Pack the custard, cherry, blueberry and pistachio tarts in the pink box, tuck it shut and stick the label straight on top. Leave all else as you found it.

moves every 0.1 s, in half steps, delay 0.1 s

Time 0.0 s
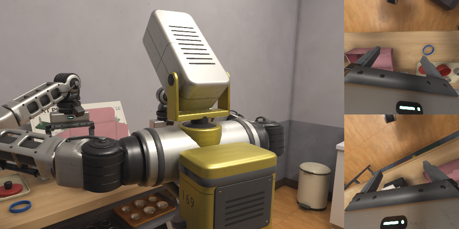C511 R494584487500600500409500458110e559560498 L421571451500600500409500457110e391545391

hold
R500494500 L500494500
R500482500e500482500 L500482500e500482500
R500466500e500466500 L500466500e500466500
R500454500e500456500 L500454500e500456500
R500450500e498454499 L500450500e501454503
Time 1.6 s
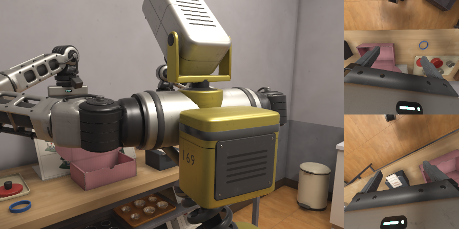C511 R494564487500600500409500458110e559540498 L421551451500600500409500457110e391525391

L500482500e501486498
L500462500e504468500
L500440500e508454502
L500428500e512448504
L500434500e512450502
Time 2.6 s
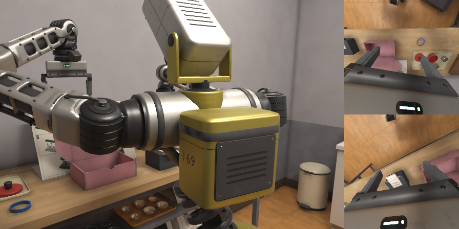C511 R494564487500600500409500458110e559540498 L421533451500600500409500457110e394510392

hold
B500500495
B500500485
B500500474
R502500501 L502500501 B500500463
L502500501 B500500454
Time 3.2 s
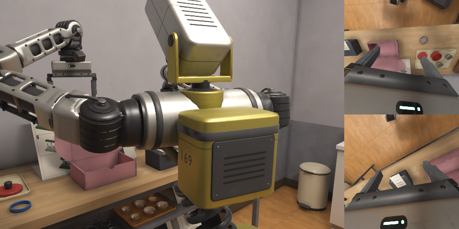C511 R501564488500600500407500464110e566540495 L425533458500600500407500464110e395510401

B500500445
R502500501 L502500501 B500500438
B500500432
B500500427
R501500498 B500500423
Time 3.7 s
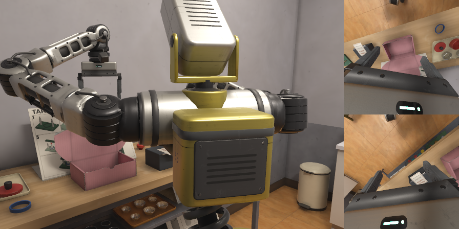C511 R526564490500600500401500487110e590540481 L444533478500600500401500487110e401510430

B500500420
L502500501 B500500420
B500500421
B500500424
B500500428
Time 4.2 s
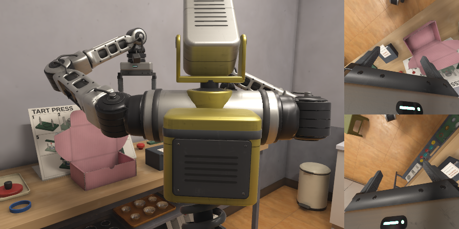C511 R552564484500600500401500514110e610540461 L471533495500600500401500514110e415510457

B500500434
B500500440
L498500499 B500500448
B500500457
R499500502 L497498501 B500500467
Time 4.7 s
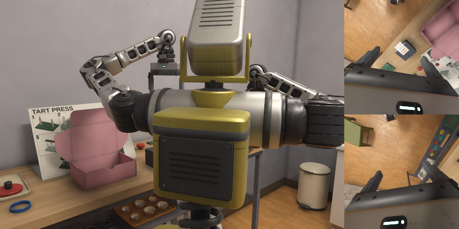C511 R573564474500600500407500536110e625540437 L496533503500600500407500536110e434510480

B500500477
L497500501 B500500487
R497500501 B503500496
B511500500
B523500501
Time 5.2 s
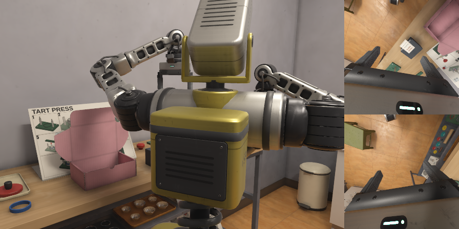C511 R578564472500600500409500542110e628540429 L503532505500600500409500542110e441510487

B536500500
B546500500
B554500500
B560500500
L500500500 B564500499
